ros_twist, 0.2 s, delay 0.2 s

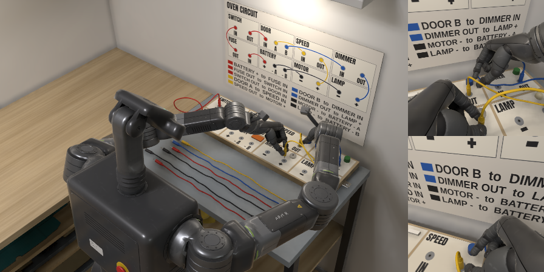R 739 -46 71, 0 57 -82, 100 0 0, 5, tips 15 32 124, 16 61 126, 7 44 74, -9 40 65, -21 39 60. L 641 -13 70, 1 -57 -82, -100 -1 0, 0, tips 15 -37 126, 16 -58 127, 7 -44 68, -10 -41 61, -21 -40 55. Base. Camera -402 -664 1186, 54 53 -65, 67 -74 -5

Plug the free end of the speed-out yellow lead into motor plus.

right_twist: {linear: {x: 0.000, y: 0.000, z: 0.000}, angular: {x: 0.00, y: 0.00, z: 0.00}}
right_gripper: {position: 0.005}
right_thumb: {thumb_x: 0.000, thumb_y: 0.000, thumb_z: 0.000}
right_index: {index_x: 0.000, index_y: 0.000, index_z: 0.000}
right_middle: {middle_x: 0.000, middle_y: 0.000, middle_z: 0.000}
right_ring: {ring_x: 0.000, ring_y: 0.000, ring_z: 0.000}
right_little: {little_x: 0.000, little_y: 0.000, little_z: 0.000}
left_twist: {linear: {x: -0.002, y: -0.002, z: 0.002}, angular: {x: 0.00, y: 0.00, z: 0.00}}
left_gripper: {position: 0.000}
left_thumb: {thumb_x: 0.000, thumb_y: 0.000, thumb_z: 0.000}
left_index: {index_x: 0.000, index_y: 0.000, index_z: 0.000}
left_middle: {middle_x: 0.000, middle_y: 0.000, middle_z: 0.000}
left_ring: {ring_x: 0.000, ring_y: 0.000, ring_z: 0.000}
left_little: {little_x: 0.000, little_y: 0.000, little_z: 0.000}
cmd_vel: {linear: {x: 0.000, y: 0.000}, angular: {z: 0.00}}
